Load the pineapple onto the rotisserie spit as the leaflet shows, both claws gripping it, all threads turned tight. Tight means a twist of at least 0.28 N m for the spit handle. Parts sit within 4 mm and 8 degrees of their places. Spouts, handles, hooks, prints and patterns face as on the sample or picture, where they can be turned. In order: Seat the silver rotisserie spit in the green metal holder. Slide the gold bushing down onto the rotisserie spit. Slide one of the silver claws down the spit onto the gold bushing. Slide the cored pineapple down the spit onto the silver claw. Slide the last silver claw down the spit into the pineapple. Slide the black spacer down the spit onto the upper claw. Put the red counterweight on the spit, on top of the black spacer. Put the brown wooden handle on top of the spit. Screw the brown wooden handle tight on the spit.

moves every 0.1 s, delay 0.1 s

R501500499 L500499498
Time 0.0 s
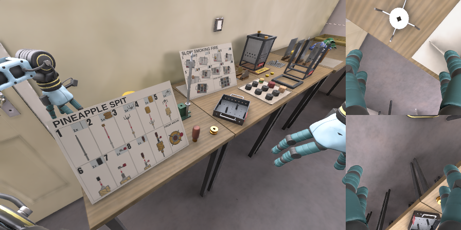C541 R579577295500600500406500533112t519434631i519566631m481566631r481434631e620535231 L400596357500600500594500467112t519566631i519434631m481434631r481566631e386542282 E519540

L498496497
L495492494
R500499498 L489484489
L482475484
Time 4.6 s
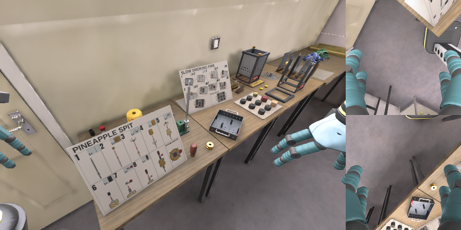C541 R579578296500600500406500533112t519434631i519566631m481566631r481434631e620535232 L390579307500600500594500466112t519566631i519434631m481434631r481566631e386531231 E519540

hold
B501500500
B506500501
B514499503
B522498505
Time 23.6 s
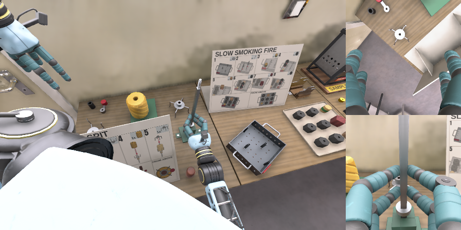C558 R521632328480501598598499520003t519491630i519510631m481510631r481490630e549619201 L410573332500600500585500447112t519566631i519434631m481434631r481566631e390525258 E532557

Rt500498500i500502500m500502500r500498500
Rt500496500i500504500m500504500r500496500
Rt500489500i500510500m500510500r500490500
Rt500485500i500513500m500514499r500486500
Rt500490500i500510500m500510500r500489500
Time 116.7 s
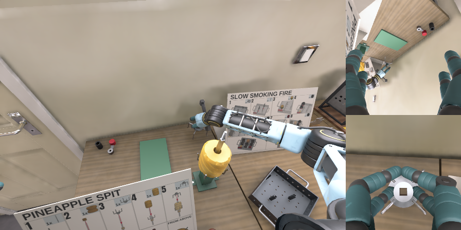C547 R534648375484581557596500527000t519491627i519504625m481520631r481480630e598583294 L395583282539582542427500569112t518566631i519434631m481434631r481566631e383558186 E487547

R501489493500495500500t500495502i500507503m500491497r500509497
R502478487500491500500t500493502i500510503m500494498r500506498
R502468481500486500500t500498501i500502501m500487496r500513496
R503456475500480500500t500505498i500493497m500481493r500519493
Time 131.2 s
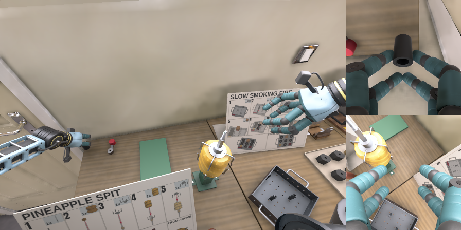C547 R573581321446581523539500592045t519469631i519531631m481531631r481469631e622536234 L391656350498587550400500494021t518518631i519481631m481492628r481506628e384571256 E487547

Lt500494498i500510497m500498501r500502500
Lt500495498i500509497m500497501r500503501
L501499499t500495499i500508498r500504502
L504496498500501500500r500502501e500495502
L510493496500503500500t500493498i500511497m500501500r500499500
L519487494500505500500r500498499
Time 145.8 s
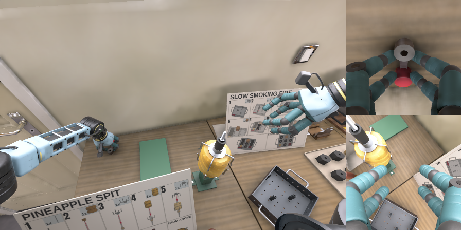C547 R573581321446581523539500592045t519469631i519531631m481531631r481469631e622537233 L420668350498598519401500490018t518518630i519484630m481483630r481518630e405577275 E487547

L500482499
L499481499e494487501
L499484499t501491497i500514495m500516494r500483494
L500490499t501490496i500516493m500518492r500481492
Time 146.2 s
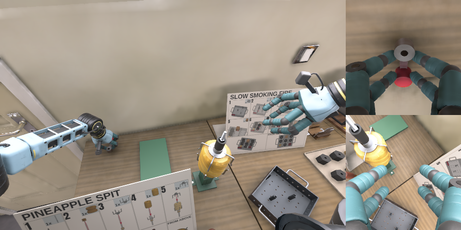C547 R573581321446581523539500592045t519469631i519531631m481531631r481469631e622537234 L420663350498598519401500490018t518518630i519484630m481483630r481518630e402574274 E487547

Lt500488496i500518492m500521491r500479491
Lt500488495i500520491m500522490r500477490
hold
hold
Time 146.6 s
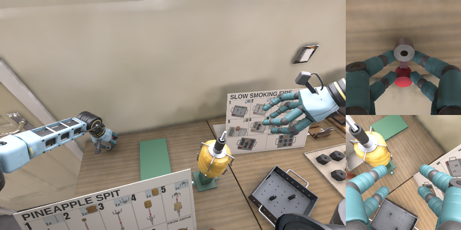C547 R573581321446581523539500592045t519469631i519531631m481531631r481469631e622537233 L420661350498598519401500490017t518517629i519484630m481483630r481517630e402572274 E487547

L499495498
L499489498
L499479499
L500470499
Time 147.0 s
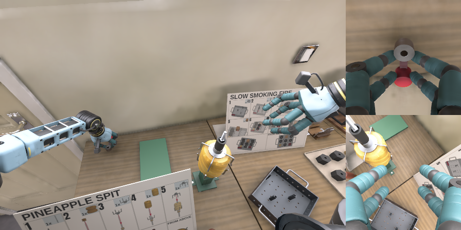C547 R573581321446581523539500592045t519469631i519531631m481531631r481469631e622537233 L420659350498598519401500490017t518517629i519484630m481483630r481517630e401571274 E487547

L500458499
L500449499
L500442499
L500439499
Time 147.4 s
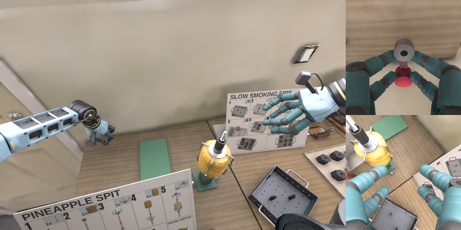C547 R573581321446581523539500592045t519469631i519531631m481531631r481469631e622537233 L420647350498598519401500490017t518517629i519484630m481483630r481517630e397565272 E487547

L500437499
L500436499
L500435499
L500434499
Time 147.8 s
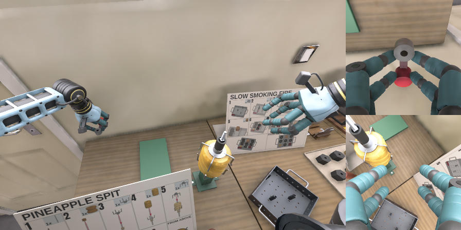C547 R573581321446581523539500592045t519469631i519531631m481531631r481469631e622537234 L420626350498598519401500490017t518517629i519484630m481483630r481517630e393555270 E487547

L500434499e501473499
L500434499e504472501
L500434499
L500435499
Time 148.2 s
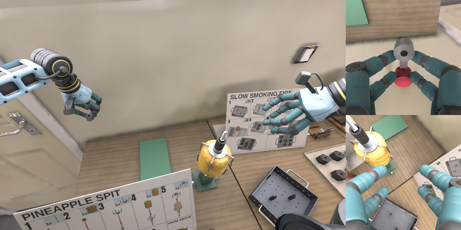C547 R573581321446581523539500592045t519469631i519531631m481531631r481469631e622537234 L420600351498598519401500490017t518517629i519484630m481483630r481517630e392546269 E487547

L500437499
L500441499
L500449499
L500458499
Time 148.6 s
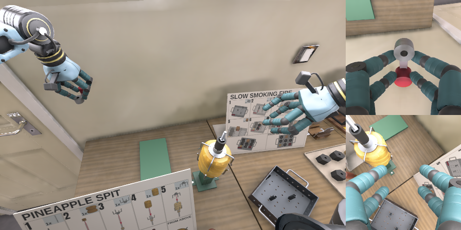C547 R573581321446581523539500592045t519469631i519531631m481531631r481469631e622537234 L420578351498598519401500490017t518517629i519484630m481483630r481517630e395538269 E487547

L500470498
L500480498
hold
hold
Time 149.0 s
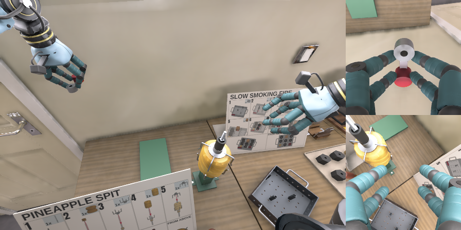C547 R573581321446581523539500592045t519469631i519531631m481531631r481469631e622537234 L421569351498598519401500490017t518517629i519484630m481483630r481517630e397533270 E487547

L499498499
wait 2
Lt501489496
hold
L499499497
L499500497
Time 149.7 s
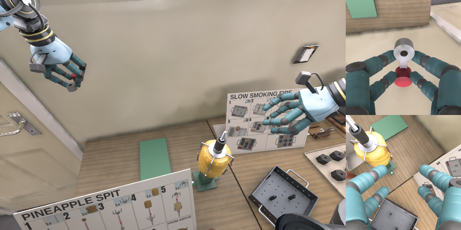C547 R573581321446581523539500592045t519469631i519531631m481531631r481469631e622537234 L421568351498598519401500490017t518517629i519484630m481483630r481517630e398533270 E487547

hold
hold
hold
B499500499
B492502494
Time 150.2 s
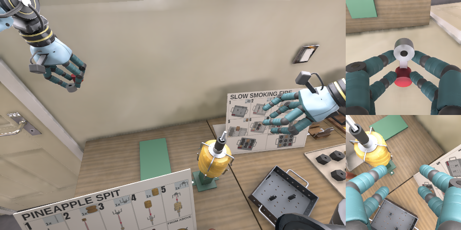C547 R573581321446581523539500592045t519469631i519531631m481531631r481469631e622537234 L420568350498598519401500490017t518517629i519484630m481483630r481517630e397533269 E487547

B478505484
B463509473
B452512465
B447513461
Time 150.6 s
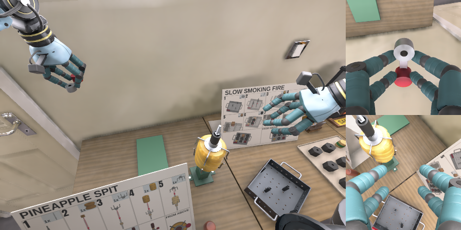C548 R573582319446581522539501592045t519469631i519531631m481531631r481469631e622537229 L421569349498598518401500490017t518517629i519484630m481483630r481517630e397532265 E487547

B447513461
R498501503500500500500 B452512465
B463509473
B477505483
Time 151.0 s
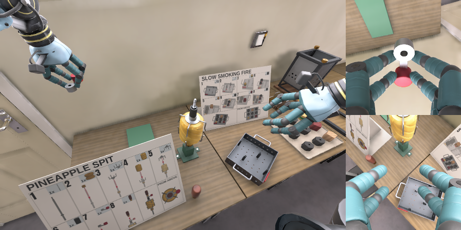C547 R573581321446581523539500592045t519469631i519531631m481531631r481469631e621537236 L420567351498598519401500490017t518517629i519484630m481483630r481517630e397533272 E487547

B491501491
B498492487
B498480473
B494468455
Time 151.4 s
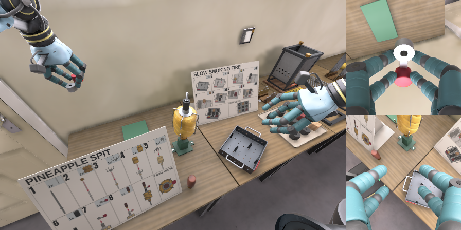C547 R573581321446581523539500592045t519469631i519531631m481531631r481469631e623537235 L421568351498598519401500490017t518517629i519484630m481483630r481517630e399533271 E487547

B491460442
B489455435
B489455435
R498498497 B490459440
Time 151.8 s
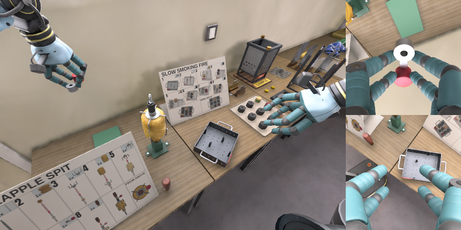C547 R573581320446581523539500592045t519469631i519531631m481531631r481469631e622537232 L421568350498598519401500490017t518517629i519484630m481483630r481517630e398533269 E487547

B492466450
B495476464
B497488482
hold
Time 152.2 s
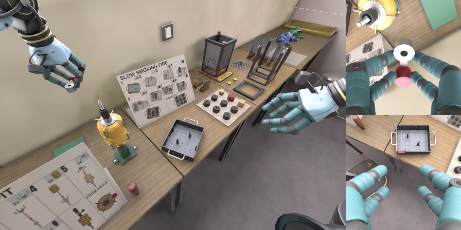C547 R572581320446581523539500592045t519469631i519531631m481531631r481469631e621537232 L420568350497598519401499490017t518517629i519484630m481483630r481517630e397533270 E487547

hold
Lt500490497r500477489
hold
hold
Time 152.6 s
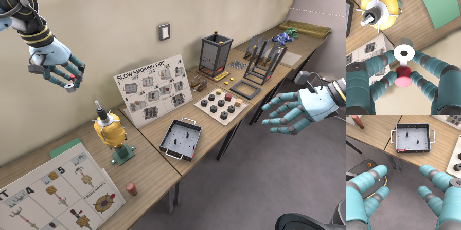C547 R573581321446581523539500592045t519469631i519531631m481531631r481469631e623537234 L420568351498598519401500490017t518517630i519484630m481483630r481517630e398533270 E487547

hold
hold
hold
hold
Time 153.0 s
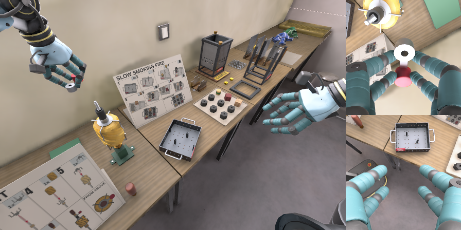C547 R573581321446581523539500592045t519469631i519531631m481531631r481469631e621537233 L420568350497598519401499490017t518518630i519485630m481483630r481517630e397533269 E487547

hold
hold
L503498498500502500500
L506498497500504500500
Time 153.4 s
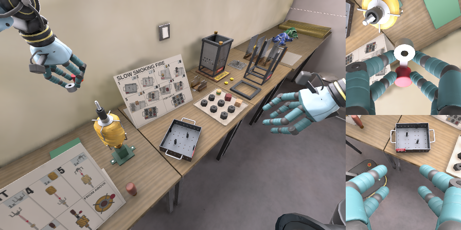C547 R573581321446581523539500592045t519469631i519531631m481531631r481469631e622537233 L420568350498598519401500490017t518518630i519485630m481483630r481517630e398533270 E487547

L510498495501508500500
L513498494501513500500
L517498493501518500500
L520498493500522500500
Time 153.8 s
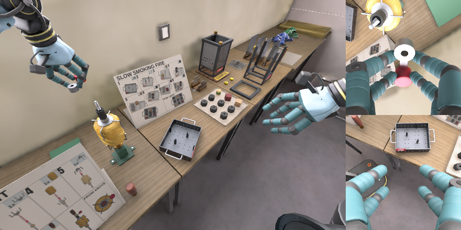C547 R573581321446581523539500592045t519469631i519531631m481531631r481469631e622537233 L424568350499598519400499498017t518518630i519485630m481483630r481517630e397533269 E487547

L522498493500525499500
L522498493501526499500
L521498492501526499500
L520498492501525500500
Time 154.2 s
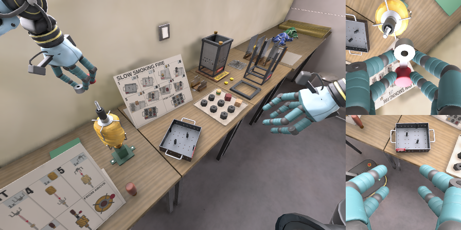C547 R573581321446581523539500592045t519469631i519531631m481531631r481469631e622537233 L431567348505598519404500527017t518518630i519485630m481483630r481517630e397534270 E487547

L519501493501524500500
L517504494501522500500
L513508495500517499500
L510510495500513499500
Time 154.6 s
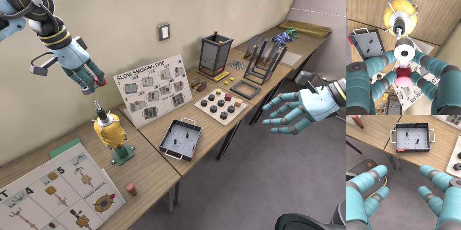C547 R573581321446581523539500592045t519469631i519531631m481531631r481469631e622537234 L438568346511598518416499554017t518518630i519485630m481483630r481517630e398535271 E487547

L505510497
L502508497500504500500
L500505498500501500500
hold
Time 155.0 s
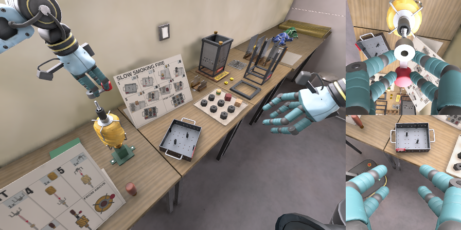C547 R573581321446581523539500592045t519469631i519531631m481531631r481469631e622537233 L441572345513598516423500564017t518518630i519485630m481483630r481517630e397537271 E487547

hold
hold
L499502498
L498505498
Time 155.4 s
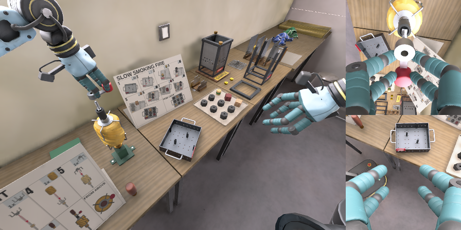C547 R573581321446581523539500592045t519469631i519531631m481531631r481469631e622537233 L441572345513598516423500564017t518518630i519485630m481483630r481517630e397537271 E487547

L498509498
L498512498i499519492m499522490r499477489
L499517498
L499521498
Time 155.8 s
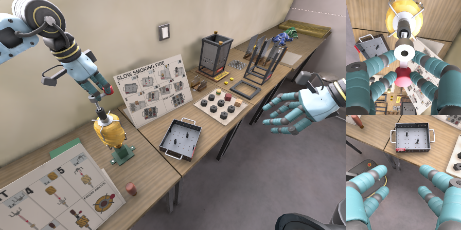C547 R573581321446581523539500592045t519469631i519531631m481531631r481469631e622537233 L441576345513598516423500564017t518518630i519485630m481483630r481517630e396538271 E487547

L500522498
L499520498
L499515499
L499509499
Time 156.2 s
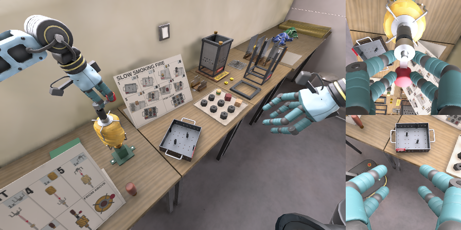C547 R573581321446581523539500592045t519469631i519531631m481531631r481469631e622537233 L441584345513598516423500564017t518518630i519485630m481483630r481517630e395541270 E487547

hold
L500501498
hold
Li499519492m499522490r499477489
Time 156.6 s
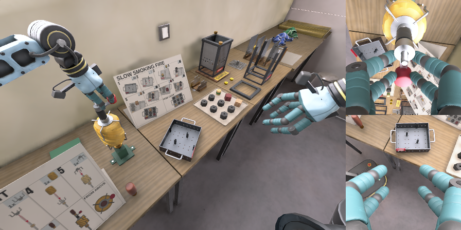C547 R573581321446581523539500592045t519469631i519531631m481531631r481469631e622537234 L441586345513598516423500564017t518518630i519485630m481483630r481517630e395542271 E487547

Li499519492m499522490r499477489
Lt501492497i499514494m499517493r499482492
Lt500497499i500505498m500506498r500494498
Lt500501500i500499500m500499500r500501500
Lt500503500i500497500m500497500r500503500
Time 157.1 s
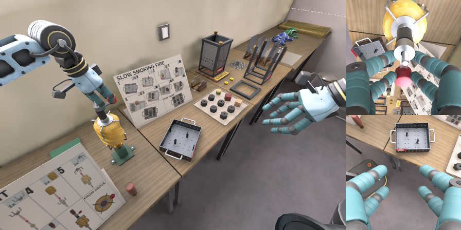C547 R573581321446581523539500592045t519469631i519531631m481531631r481469631e622537234 L441586345513598516423500564018t518518630i519484630m481482630r481518630e395542271 E487547

Lt500505500i500495500m500495500r500505500
Lt500512500i500486500m500488500r500512500
Lt501510501i500487501
Li500491501
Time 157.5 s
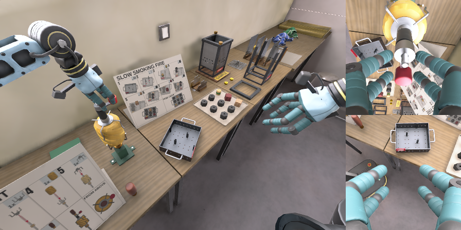C547 R573581321446581523539500592045t519469631i519531631m481531631r481469631e622537234 L441586345513598516423500564036t518527630i519475630m481474631r481526631e395543271 E487547

Lm500497500r500503500
hold
hold
L499496499
L499491498
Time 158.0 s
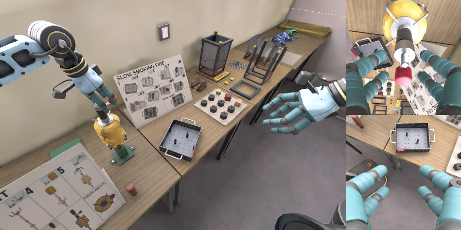C547 R573581321446581523539500592045t519469631i519531631m481531631r481469631e622537234 L441586345513598516423500564045t519531631i519469631m481469631r481531631e395543271 E487547

L500482497
L500475495t500496500i500504499m500504500r500496500
L502474487i500507499m500506500r500494500
L505479478500502501500i500503500m500503500r500496500
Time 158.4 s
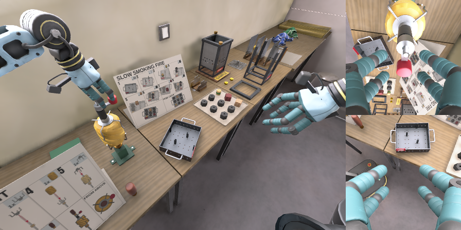C547 R573581321446581523539500592045t519469631i519531631m481531631r481469631e622537234 L441580344513598516423500564042t519529631i519471631m481471631r481529631e395541270 E487547

L508496467498507502500t500495499i500508499m500508499r500492499e490495488
L511514459497512503500t500499500i500499500m500500501r500500501
L513534454495519504500r500501500
L515547453494525506500i500497501m500497501
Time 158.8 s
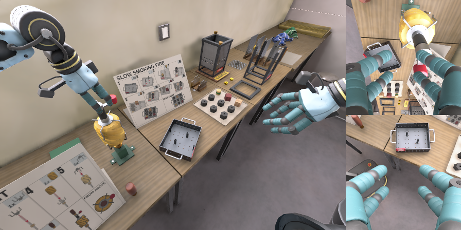C547 R573581321446581523539500592045t519469631i519531631m481531631r481469631e622537234 L444579333512598514430499571034t519525631i519475630m481475631r481525631e392539267 E487547

L515556454493529508500
L515559455493530509500t500501500r500501500
L515561457495526508500
L516562458496521506500
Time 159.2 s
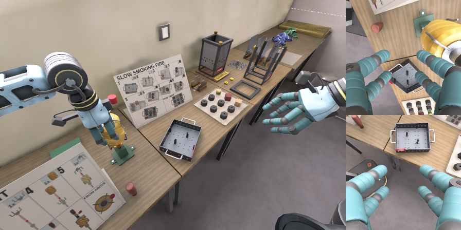C547 R573581321446581523539500592045t519469631i519531631m481531631r481469631e622537234 L450599317504600503458499591037t519526631i519473631m481473631r481526631e389545265 E487547

L515563460498514504500e500521503
L514563461498508502500e502522504
L513562465e502523503
L511560470e503526503
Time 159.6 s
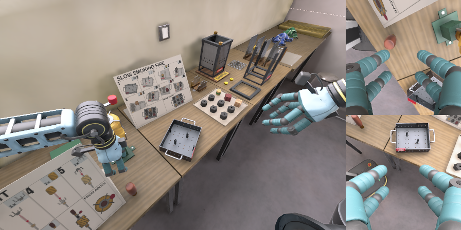C547 R573582321446581523539500592045t519469631i519531631m481531631r481469631e622537234 L455622303500600500473500596038t519527631i519473631m481473631r481526631e389552266 E487547

L509553477e504525503
L506545484e505522503
L503532491e505515503
L500520495
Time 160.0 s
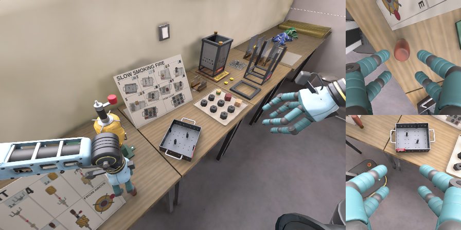C547 R573581321446581523539500592045t519469631i519531631m481531631r481469631e622537234 L458640296500600500473500596038t519527631i519473631m481473631r481527631e391561268 E487547

L499510498
hold
hold
hold
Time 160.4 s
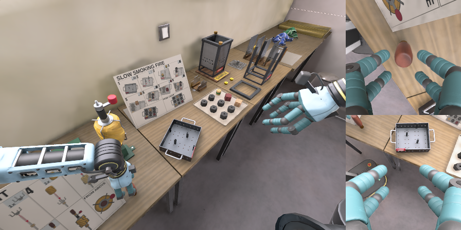C547 R573581321446581523539500592045t519469631i519531631m481531631r481469631e622537234 L458644295500600500473500596038t519527631i519473631m481473631r481527631e391563268 E487547

hold
hold
hold
L499499500
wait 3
L500502499
L501506498
L501514498501501500500
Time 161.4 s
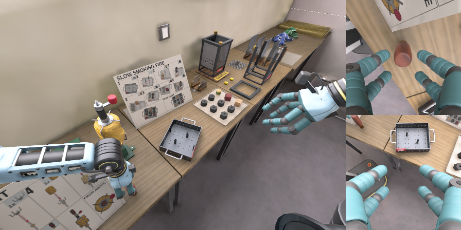C547 R573581321446581523539500592045t519469631i519531631m481531631r481469631e622537234 L458644296500600500473500596038t519527631i519473631m481473631r481527631e392563268 E487547

L501520499
L500522499
L500521499
L499515499
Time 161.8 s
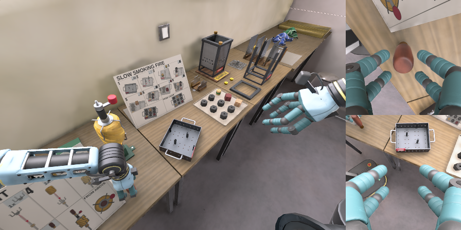C547 R573581321446581523539500592045t519469631i519531631m481531631r481469631e622537234 L459650296500600500474500597038t519527631i519473631m481473631r481527631e393567269 E487547

L499510499
hold
hold
hold
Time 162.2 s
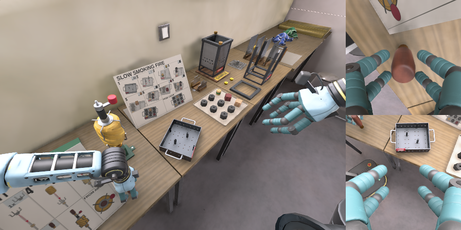C547 R573581321446581523539500592045t519469631i519531631m481531631r481469631e622537234 L459655296500600500474500597038t519527631i519473631m481473631r481527631e394569269 E487547

Lt500495500i500505500m500506500r500495500
hold
Lt500495500i500506500m500506500
Lt500496500i500506500m500506500r500496500
Lt500496500i500506500m500506500r500496500
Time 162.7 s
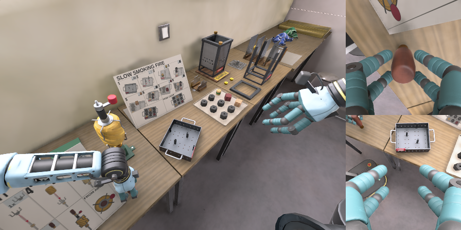C547 R573581321446581523539500592045t519469631i519531631m481531631r481469631e622537234 L459655296500600500474500597028t519522631i519478631m481479631r481522631e394569269 E487547

Lt500496500i500506500m500506500r500496500
Lt500496500i500506500m500506500r500496500
Lt500496500i500506500m500506500r500496500
Lt500501500i500501499m500501499r500496500
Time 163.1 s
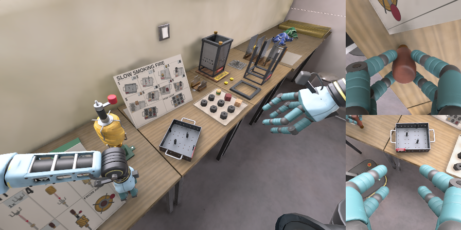C547 R573581321446581523539500592045t519469631i519531631m481531631r481469631e622537234 L459655296500600500474500597017t519517631i519484631m481485632r481518631e394569269 E487547

Lt500497499i500506498m500507498r500495499
Lt500489496i500517493m500517492r500485494
Lt500482493i500526487m500527486r500475488
Lt500482492i500527485m500527485r500473486
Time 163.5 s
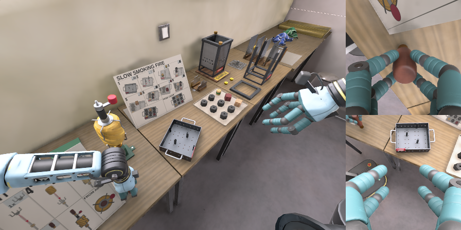C547 R573581321446581523539500592045t519469631i519531631m481531631r481469631e622537234 L459655296500600500474500597013t519516631i519487631m481488631r481516631e394569269 E487547

Lt499483492
Lm500524486
L500497499
L500494499
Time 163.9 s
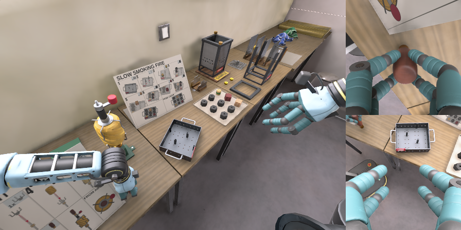C547 R573581321446581523539500592045t519469631i519531631m481531631r481469631e622537234 L459655296500600500474500597009t520514630i519489630m481490630r481514630e394569269 E487547

L499488499
L499483499
L499482499
L500485499
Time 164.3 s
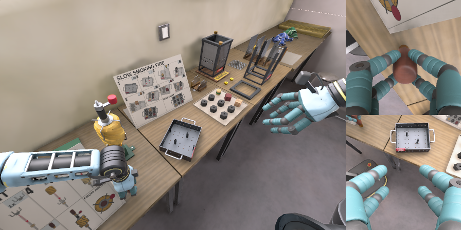C547 R573581321446581523539500592045t519469631i519531631m481531631r481469631e622537234 L459651296500600501474499597009t520514630i519489630m481490630r481514630e393567268 E487547

hold
L500496499
hold
hold
